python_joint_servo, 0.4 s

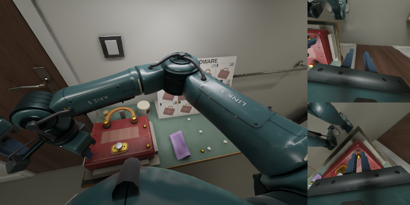R joints 96 -18 -94 86 -84 85 -48, 290 179 119, 0 0 -100, 49 87 0, 14. L joints 108 88 -95 131 -82 99 -146, 306 350 173, 0 1 -100, 16 99 1, 30. Torso joints 349. Base. Head -10 43. Camera 111 -15 482, 72 -13 -68, -18 -98 0
right.servo_j([1.672, -0.306, -1.637, 1.499, -1.466, 1.483, -0.833])
right.gripper.move(0.014)
left.servo_j([1.883, 1.542, -1.665, 2.293, -1.427, 1.731, -2.543])
left.gripper.move(0.030)
torso.move(0.349)
base.move(0.000, 0.000, 0.000)
head.move(-0.176, 0.751)

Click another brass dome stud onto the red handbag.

right.servo_j([1.642, -0.311, -1.674, 1.503, -1.493, 1.451, -0.824])
right.gripper.move(0.000)
